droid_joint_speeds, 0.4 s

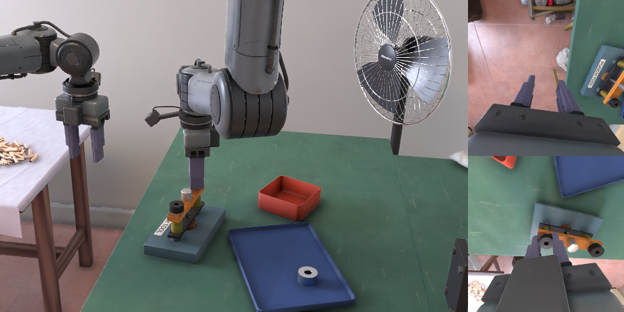R joints -4 2 -33 85 6 -81 94, 340 -52 104, 0 0 -100, -92 -40 0, 26. L joints -15 6 -6 104 -68 -85 -104, 285 168 153, 0 0 -100, 0 -100 0, 44. Torso joints 698. Base. Camera -756 -457 702, 87 26 -42, 30 -95 3

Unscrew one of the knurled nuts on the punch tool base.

[0.10, 0.11, 0.04, -0.03, -0.97, 0.02, -1.16, 0.83, 0.00, 0.00, 0.00, 0.00, 0.00, 0.00, 0.00, 0.53, 0.000, 0.000, 0.000, 0.000]
